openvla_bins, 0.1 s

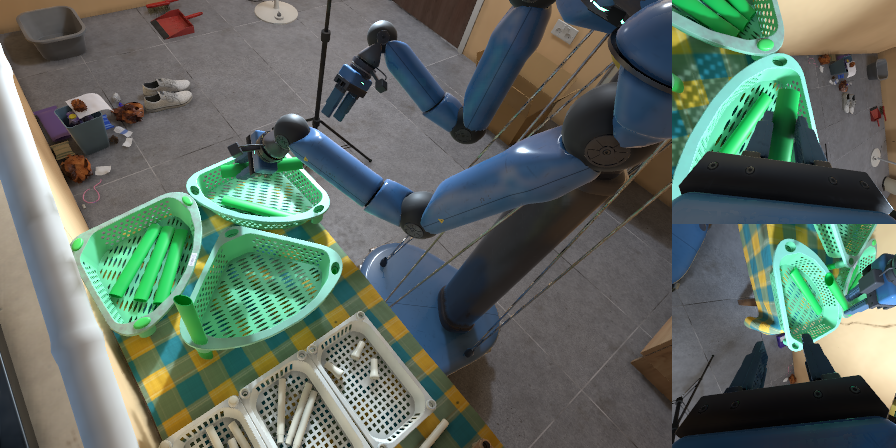R -7 -299 1090, -55 75 37, -52 4 -85, 50. L -234 -140 1009, -63 23 74, -14 -97 19, 32. Base. Camera 922, 13 -57 -81

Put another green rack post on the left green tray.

128 128 128 128 128 128 135 131 132 113 151 125 103 78 128 128 128
